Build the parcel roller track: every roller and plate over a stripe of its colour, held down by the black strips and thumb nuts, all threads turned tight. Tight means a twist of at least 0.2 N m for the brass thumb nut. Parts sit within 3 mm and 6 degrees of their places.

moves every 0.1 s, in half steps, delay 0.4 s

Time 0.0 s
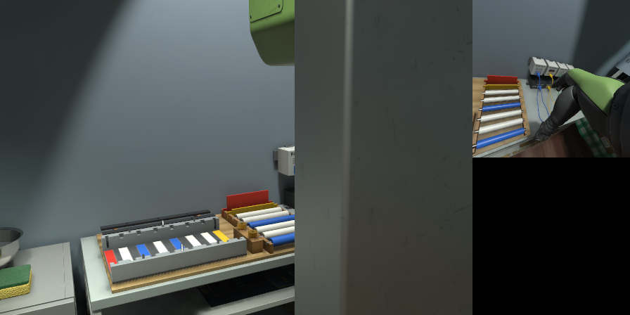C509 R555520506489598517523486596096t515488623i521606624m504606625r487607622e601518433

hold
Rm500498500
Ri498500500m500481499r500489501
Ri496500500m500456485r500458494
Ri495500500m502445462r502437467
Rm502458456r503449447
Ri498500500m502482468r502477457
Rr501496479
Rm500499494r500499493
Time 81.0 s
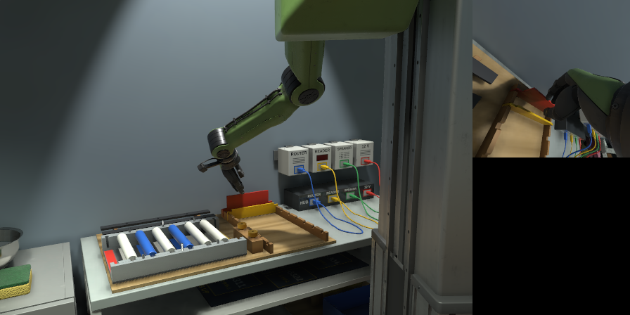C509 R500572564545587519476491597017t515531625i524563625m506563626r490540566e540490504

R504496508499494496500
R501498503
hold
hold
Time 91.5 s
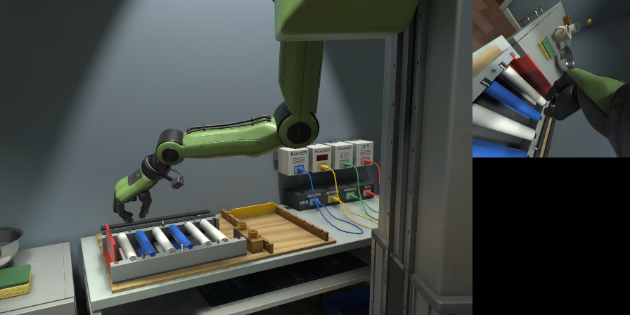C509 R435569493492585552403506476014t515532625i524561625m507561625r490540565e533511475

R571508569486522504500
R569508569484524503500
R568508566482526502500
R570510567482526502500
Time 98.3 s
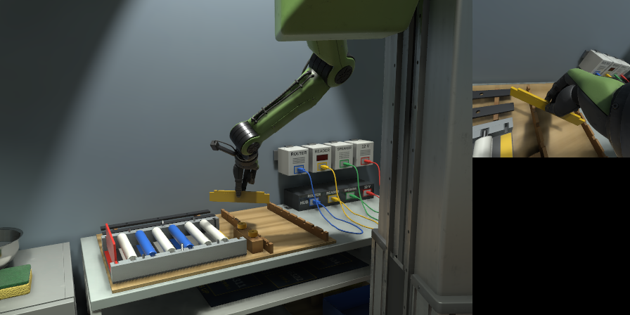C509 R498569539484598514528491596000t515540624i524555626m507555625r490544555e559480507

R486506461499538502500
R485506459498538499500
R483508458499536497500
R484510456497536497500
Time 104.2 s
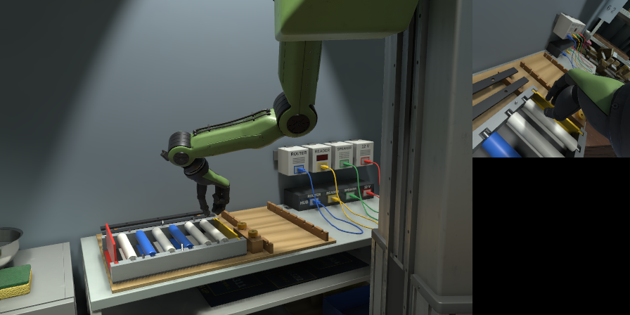C509 R478575516494599508574499567014t515532624i523562626m506561625r490540566e532507484

R456502523496462501500
R458502523496462499500
R456502523498460499500
R457502521498460499500
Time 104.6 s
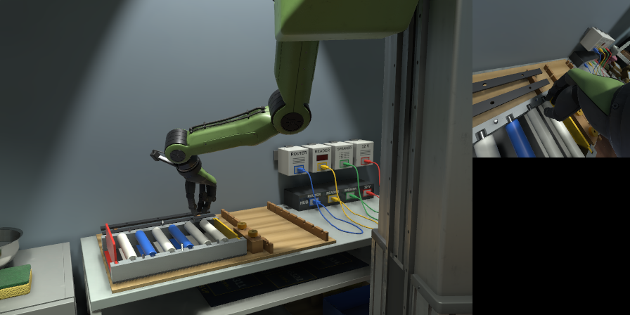C509 R467576521493600499549505587014t515532624i523562626m506561625r490540566e528505487

R458502523500462500500
R458502523502462501500
R458502523503462499500
R456502523503462499500
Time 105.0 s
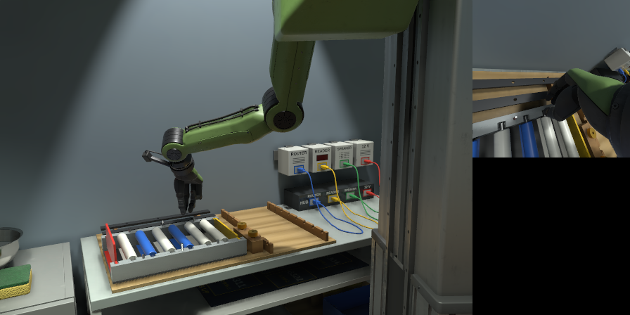C509 R457576526495600494521507598014t515532624i523562626m506561625r490540566e524504489

R455502525504462499500
R457502525507462498500
R460500524507464498500
R463500521507468498500
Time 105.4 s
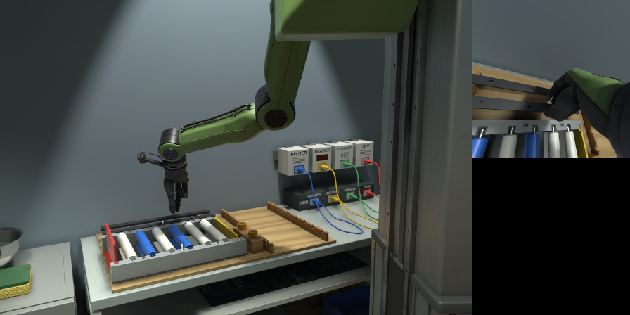C509 R449577531497600494495506600014t515532624i523562626m506561625r490540566e521503489

R473500516506476500500
R484500509504484501500
hold
R499498502
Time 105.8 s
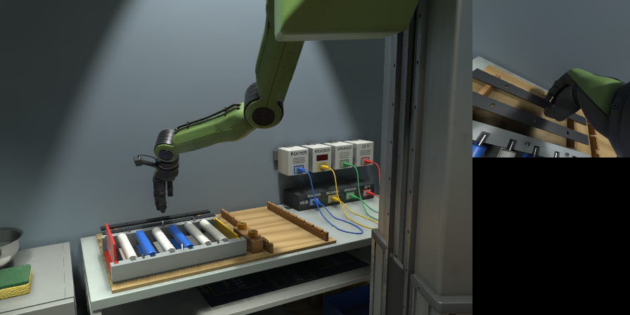C509 R440577536500600498468502595014t515532624i523562626m506561625r490540566e514502490

R502500501500500500500
R500500500
hold
hold
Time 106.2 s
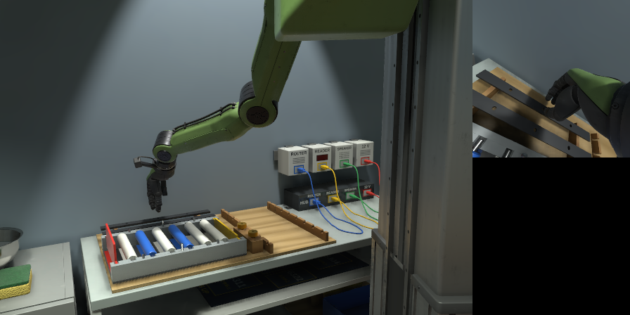C509 R436578538500600501458499591015t515532624i523562626m506561625r490540566e511501490

R500502500t500492500i500508500m500508500
R500506500
R500512500498500499500
R500514500
R499518502498500499500
R499520504496500499500
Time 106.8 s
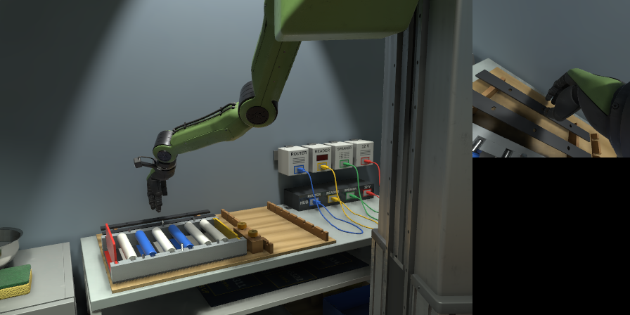C509 R436578538500600501458499591017t515531624i523563626m506563625r490540566e511501490

R499522502
R500520500498500499500
R503514499498500499500
R500508500
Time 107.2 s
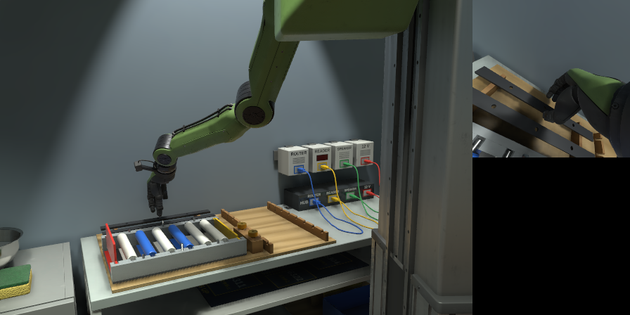C509 R436581538500600499458501591030t515524624i523569626m506569625r490540566e509501489

hold
hold
hold
R502502501499502497500t500505500i500494500m500495500
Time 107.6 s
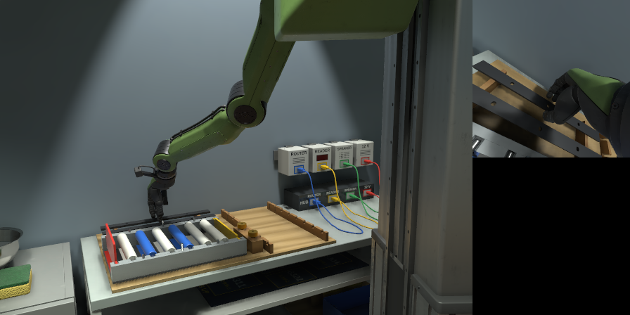C509 R436585538501600498458503591030t515524624i523569626m506569625r490540566e505501487

R502506501
Ri500494500m500495500
Rt500504500i500494500m500495500
Rt500499500i500494500m500495500
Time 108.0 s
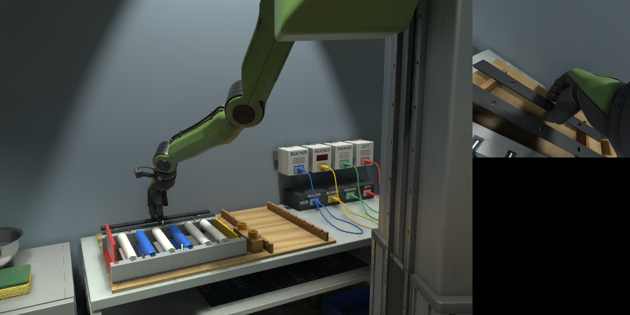C509 R436586538501600497459503591030t515524624i523569626m506569625r490540566e504501487

Ri500498499m500499500
Rt501508498i499496498m500498498r500500499
Rt502517496i499495498m500496498r500500497
R500494500t502521494i499492497m499492496
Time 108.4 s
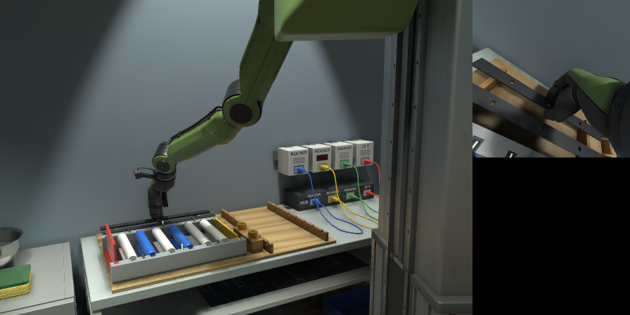C509 R436587538502600497459504591020t515528624i524563626m506563626r490540566e503500487

R502488501502500501500t502518494i499491497r500500497
R506476502504500501500t502518495i498489497m499490496r500500497
R515468501506502502500
R535464502506504502500r500500497
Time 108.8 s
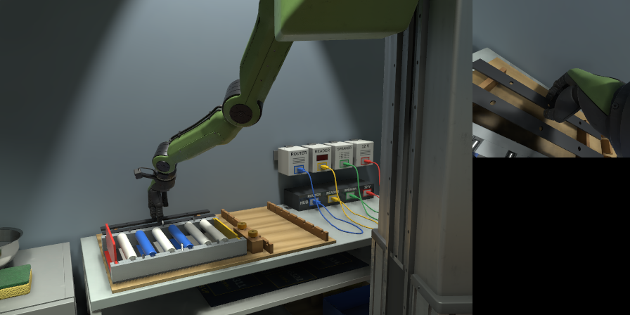C509 R437587538502600497459504591018t515529624i524562626m507562625r490540564e503500487

R557464501506508500500
R579468498506512500500t501519494m500492497r500501497
R595472495506512500500
R600474493507514498500
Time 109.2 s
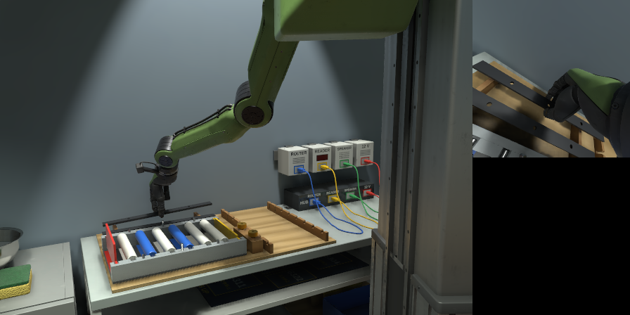C509 R439581539501600500460500592017t515529624i523561626m506561625r490540561e509501489

R599472488505516498500r500501498
R599472484505516498500
R598472479505516498500
R599474478506516496500
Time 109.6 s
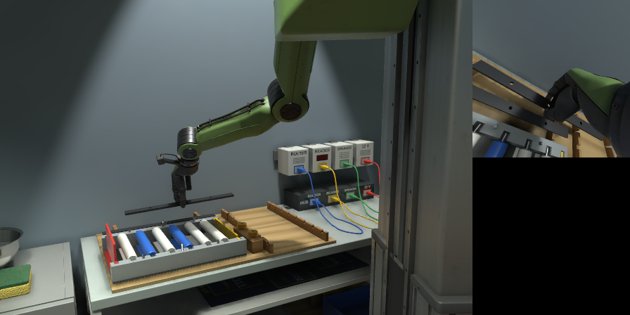C509 R458574539501600505468495595017t514529624i523561626m506562625r490541558e530499496

R598474475506516496500
R590476474504514495500
R579478475503514497500
R558484480503512497500
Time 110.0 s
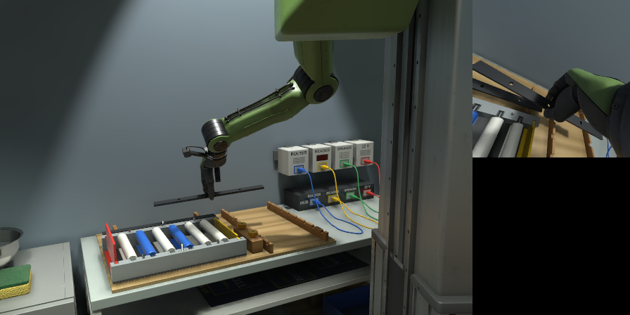C509 R480567536503599510480491598017t514529624i523561626m506562625r490542556e548489503

R537492485
R518498491501502498500
hold
hold
